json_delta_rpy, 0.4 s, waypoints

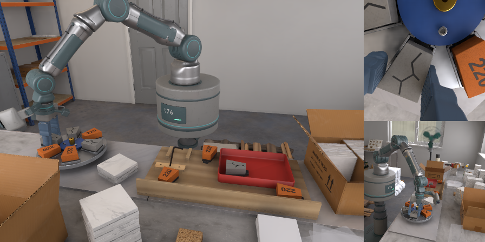R 660 -269 862, 4 -12 -99, 88 47 -2, 51. Base. Camera 1157 610 1353, -79 -44 -42, -49 87 -1

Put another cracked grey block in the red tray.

{"arm": {"position": {"x": 3.1, "y": -9.5, "z": 11.2}, "rotation": {"roll": -0.2, "pitch": 0.2, "yaw": 0.0}, "grip": 0.46}, "base": {"forward": 0.1, "left": 0.0, "turn_left": 0.0}}
